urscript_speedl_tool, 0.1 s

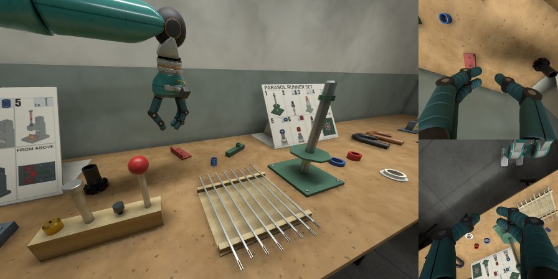R 367 -30 74, 0 100 0, -98 0 18, 29, tips 0 -23 145, 12 22 146, -12 22 146. L -123 125 414, -16 98 15, -75 -2 -66, 22, tips 0 20 145, 12 -19 147, -12 -19 147. Base. Head 11 23. Camera 283, 0 39 92, 100 0 0

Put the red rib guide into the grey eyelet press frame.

speedl(in_tool([0.000, 0.000, 0.000, 0.00, 0.00, 0.00]), a=5) # right
rq_move(197) # right
set_thumb([0.000, 0.000, 0.000]) # right
set_index([0.000, 0.000, 0.000]) # right
set_middle([0.000, 0.000, 0.000]) # right
speedl(in_tool([-0.039, -0.107, 0.212, -0.02, 0.00, -0.05]), a=5) # left
rq_move(210) # left
set_thumb([0.000, 0.000, 0.000]) # left
set_index([0.000, 0.000, 0.000]) # left
set_middle([0.000, 0.000, 0.000]) # left
set_base([0.000, 0.000, 0.00])
set_head([0.00, 0.00])
